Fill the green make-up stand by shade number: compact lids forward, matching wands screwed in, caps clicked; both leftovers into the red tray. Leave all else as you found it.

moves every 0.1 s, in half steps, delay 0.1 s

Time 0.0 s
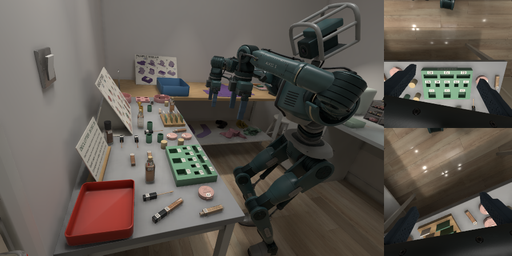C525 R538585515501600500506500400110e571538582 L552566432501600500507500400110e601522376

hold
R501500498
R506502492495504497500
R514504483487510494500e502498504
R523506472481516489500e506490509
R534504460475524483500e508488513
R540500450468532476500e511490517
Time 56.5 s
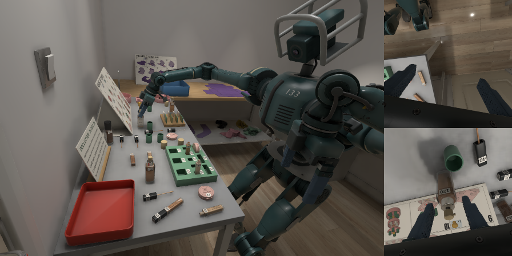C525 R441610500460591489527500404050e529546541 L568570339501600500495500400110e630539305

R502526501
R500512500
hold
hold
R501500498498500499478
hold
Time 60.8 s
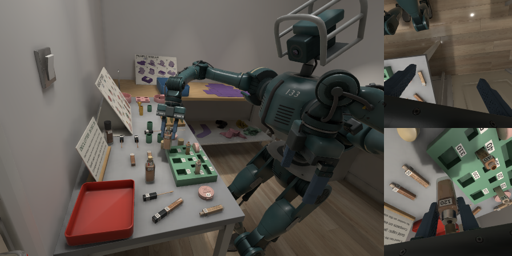C525 R490598420499591458600499494034e515542514 L568570339501600500495500400110e630539305

R556498412500460500500
R556502412500460500500
R552508419498464499500
R535520447497474501500
R517528475499488502500
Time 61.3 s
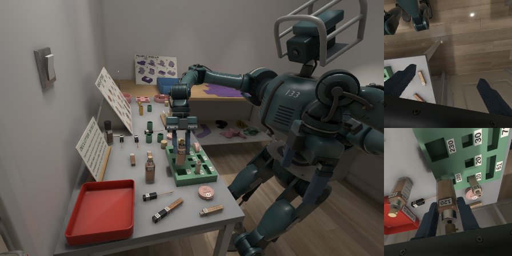C525 R504601399513590459596499528034e511545495 L568570339501600500495500400110e630539305

R504522493
R501508498500500500500
hold
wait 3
R500502500
R500506500
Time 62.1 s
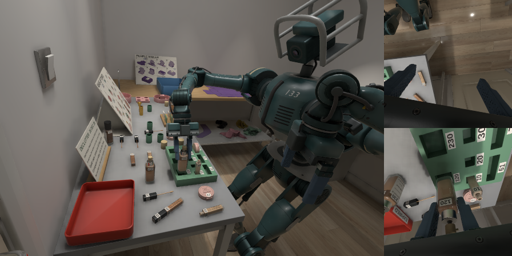C525 R505603398513590460596499529034e511547494 L568570339501600500495500400110e630539305

R500510500
R500510500
R500510500e500498500
R500510500
R500510500
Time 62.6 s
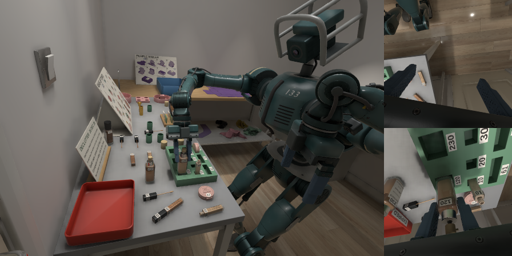C525 R505605398513590459596499529034e511547494 L568570339501600500495500400110e630539305

R500512500
R500510500
R500510500
R500510500
R500510500
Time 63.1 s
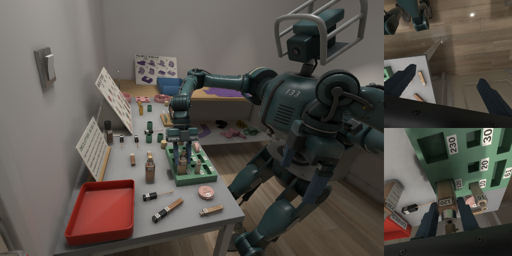C525 R505609398513590460596499529034e511549494 L568570339501600500495500400110e630539305

R500510500
R502510501
hold
hold
hold
